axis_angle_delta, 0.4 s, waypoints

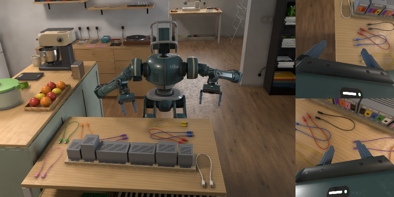R 482 -226 162, 54 27 -80, 54 -84 7, 69. L 429 293 196, 65 -18 -74, -27 -96 0, 110. Base. Camera 2034 -6 1020, -90 -6 -44, -5 100 -4

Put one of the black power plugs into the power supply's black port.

right position: 6.6 9.4 -3.7; rotation: -0.27 0.04 0.96 24.2; gripper: 2.1
left position: 0.0 0.0 0.0; rotation: -0.83 0.02 -0.56 0.1
base: 0.0 0.0 0.0
